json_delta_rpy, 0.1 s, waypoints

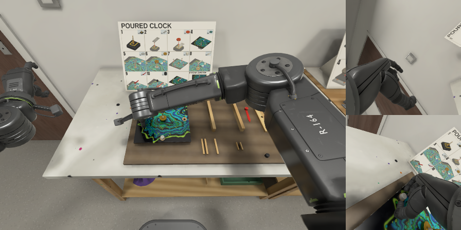R 488 124 37, 1 0 -100, 94 35 1, 17, tips 14 19 90, 14 59 90, 6 37 62, -8 34 54, -18 33 49. L 505 406 216, 77 27 -57, -54 -20 -82, 45, tips 13 0 102, 13 -79 103, 5 -37 62, -8 -34 55, -18 -33 51. Base. Head 0 50. Camera 129 2 498, 64 0 -77, 0 -100 0

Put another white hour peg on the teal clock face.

{"right": {"position": {"x": 0.0, "y": -0.9, "z": 9.2}, "rotation": {"roll": 0.0, "pitch": 0.1, "yaw": -0.1}, "grip": 0.08, "thumb": {"thumb_x": 0.8, "thumb_y": 8.8, "thumb_z": -2.0}, "index": {"index_x": 1.9, "index_y": -9.5, "index_z": -3.0}, "middle": {"middle_x": 0.0, "middle_y": -0.1, "middle_z": -3.3}, "ring": {"ring_x": -1.1, "ring_y": 0.4, "ring_z": -2.0}, "little": {"little_x": 0.8, "little_y": 0.7, "little_z": -1.4}}, "left": {"position": {"x": 0.5, "y": -0.1, "z": -0.2}, "rotation": {"roll": 0.0, "pitch": 0.3, "yaw": 0.0}, "thumb": {"thumb_x": 0.5, "thumb_y": -0.8, "thumb_z": 0.1}, "index": {"index_x": 1.0, "index_y": 0.4, "index_z": -0.1}, "middle": {"middle_x": 0.1, "middle_y": 0.1, "middle_z": 0.6}, "ring": {"ring_x": 0.0, "ring_y": 0.2, "ring_z": 0.3}, "little": {"little_x": 0.2, "little_y": 0.2, "little_z": -0.3}}, "base": {"forward": -0.5, "left": 0.8, "turn_left": 0.0}, "head": {"pan": 0.4, "tilt": -0.9}}
